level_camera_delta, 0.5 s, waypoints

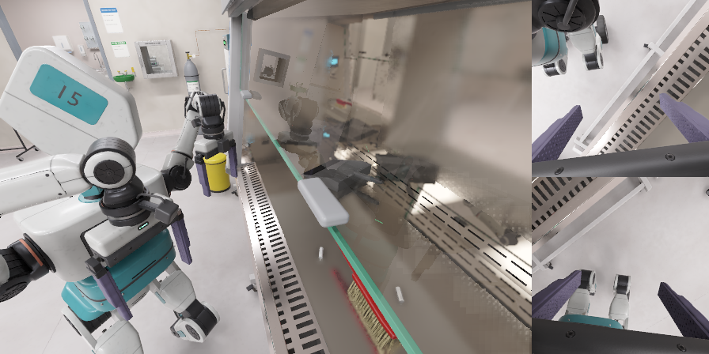R -227 405 316, 0 100 0, -53 0 -85, 128. L -170 424 720, 0 100 0, 53 0 85, 128. Camera 629, -2 49 87, 100 5 0

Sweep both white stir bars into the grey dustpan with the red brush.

R500547500 L500547500
